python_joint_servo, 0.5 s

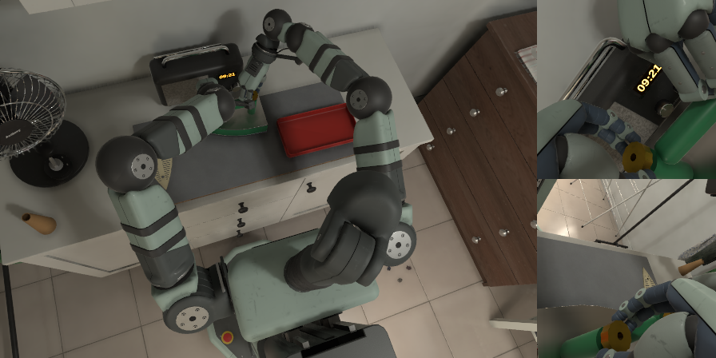R joints 119 8 34 55 -7 -83 -102, 547 -62 148, 1 -1 -100, -58 82 -1, 23, tips 13 21 104, 20 57 105, 6 56 105, -8 35 47. L joints 137 10 51 100 51 -4 -3, 547 48 149, 0 -1 -100, -100 2 0, 23, tips 13 -22 104, 20 -57 105, 5 -56 105, -9 -36 47. Torso joints 630. Base. Camera 42 139 1016, 28 -18 -94, -30 -95 10
right.servo_j([2.081, 0.138, 0.594, 0.967, -0.128, -1.452, -1.781])
right.gripper.move(0.023)
right.move_thumb(0.013, 0.021, 0.104)
right.move_index(0.020, 0.057, 0.105)
right.move_middle(0.006, 0.056, 0.105)
right.move_ring(-0.008, 0.035, 0.047)
left.servo_j([2.384, 0.166, 0.898, 1.743, 0.892, -0.062, -0.045])
left.gripper.move(0.023)
left.move_thumb(0.013, -0.022, 0.104)
left.move_index(0.020, -0.057, 0.105)
left.move_middle(0.005, -0.056, 0.105)
left.move_ring(-0.009, -0.036, 0.047)
torso.move(0.630)
base.move(0.000, 0.000, 0.000)

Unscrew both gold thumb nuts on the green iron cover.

right.servo_j([2.311, 0.378, 0.696, 1.560, 0.235, -0.606, -1.224])
right.gripper.move(0.029)
right.move_thumb(0.013, 0.018, 0.104)
right.move_index(0.020, 0.059, 0.105)
right.move_middle(0.006, 0.058, 0.105)
right.move_ring(-0.008, 0.036, 0.047)
left.servo_j([2.295, 0.393, 0.785, 1.602, 0.334, -0.484, -1.119])
left.gripper.move(0.030)
left.move_thumb(0.013, -0.018, 0.104)
left.move_index(0.020, -0.061, 0.105)
left.move_middle(0.005, -0.060, 0.105)
torso.move(0.631)
